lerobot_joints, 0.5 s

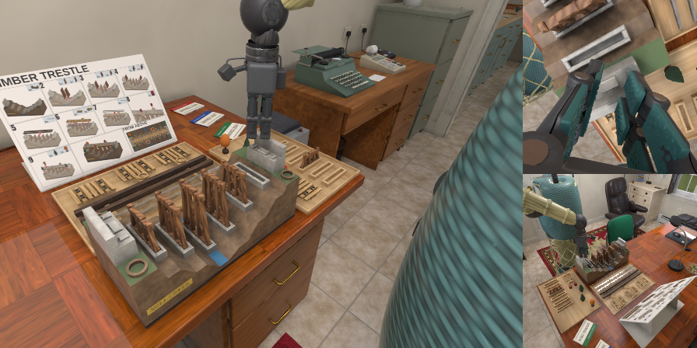R joints 134 23 50 120 -60 -57 18, 591 -25 226, 0 1 -100, 83 -56 0, 24. Torso joints 587. Base. Camera 111 330 525, 64 -50 -58, -59 -81 4
{"j1.pos": 133.6, "j2.pos": 22.9, "j3.pos": 49.9, "j4.pos": 119.8, "j5.pos": -60.2, "j6.pos": -57.4, "j7.pos": 17.6, "grip.pos": 22, "t1.pos": 587.1, "forward.pos": 0.0, "left.pos": 0.0, "turn_left.pos": 0.0}

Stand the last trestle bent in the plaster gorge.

{"j1.pos": 132.9, "j2.pos": 36.5, "j3.pos": 46.0, "j4.pos": 121.1, "j5.pos": -66.8, "j6.pos": -62.6, "j7.pos": -9.0, "grip.pos": 22, "t1.pos": 588.1, "forward.pos": 0.1, "left.pos": 0.0, "turn_left.pos": 0.0}
